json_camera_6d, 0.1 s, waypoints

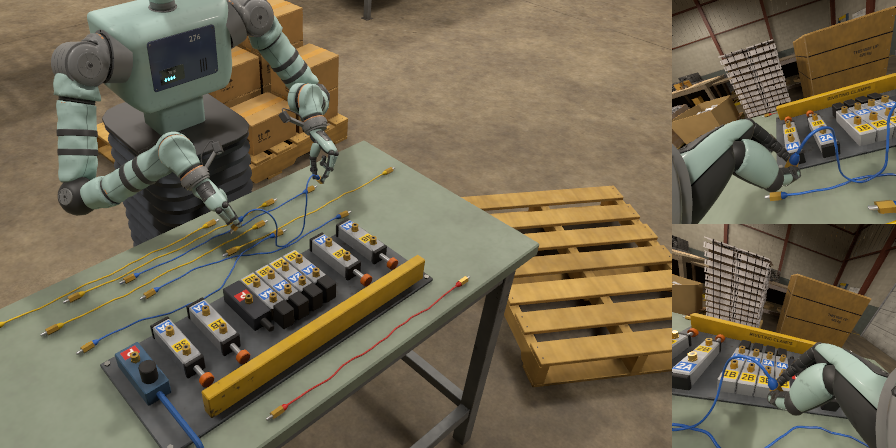R -223 -7 1418, 48 63 62, 35 51 -79, 3, tips 13 28 104, 13 51 105, 5 38 52. L -42 -118 1576, -23 96 19, -84 -29 46, 3, tips 13 -29 104, 13 -51 106, 5 -37 53. Base. Camera 1036, 2 -78 -63
{"right": {"position": [-0.223, -0.007, 1.418], "rotation": [0.807, -0.590, -0.026, 0.347, 0.509, -0.788], "gripper": 0.003, "thumb": [0.013, 0.028, 0.104], "index": [0.013, 0.051, 0.105], "middle": [0.005, 0.038, 0.052]}, "left": {"position": [-0.042, -0.118, 1.576], "rotation": [-0.494, 0.054, -0.868, -0.840, -0.289, 0.460], "gripper": 0.003, "thumb": [0.013, -0.029, 0.104], "index": [0.013, -0.051, 0.106], "middle": [0.005, -0.037, 0.053]}, "base": [0.000, 0.000, 0.000]}

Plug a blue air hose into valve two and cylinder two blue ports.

{"right": {"position": [-0.108, 0.033, 1.356], "rotation": [0.577, -0.717, -0.392, 0.200, 0.589, -0.783], "gripper": 0.000, "thumb": [0.015, 0.044, 0.099], "index": [0.016, 0.036, 0.100], "middle": [0.005, 0.038, 0.053]}, "left": {"position": [-0.031, -0.054, 1.466], "rotation": [-0.253, -0.322, -0.912, -0.901, -0.265, 0.343], "gripper": 0.000, "thumb": [0.015, -0.043, 0.099], "index": [0.016, -0.036, 0.100], "middle": [0.005, -0.037, 0.052]}, "base": [0.000, 0.000, 0.000]}
